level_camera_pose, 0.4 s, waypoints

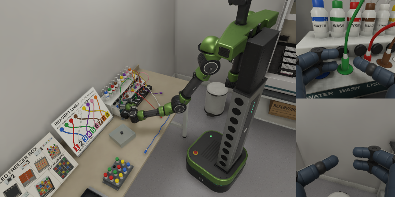R 738 1190 1934, 22 6 97, 97 -8 -21, 22, tips 0 -20 130, 12 19 131, -12 19 131. L -310 1216 1352, -74 4 67, 67 6 74, 23, tips 0 21 130, 12 -19 131, -12 -19 131. Base. Camera 2121, -5 67 74, 100 7 0
R685798733522506597597492479022t500500500i500500500m500500500 L423804588426504567567506574023t500500500i500500500m500500500 B500500500

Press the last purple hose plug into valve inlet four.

R685798733522507597597492479022 L435791574426508567568505574022
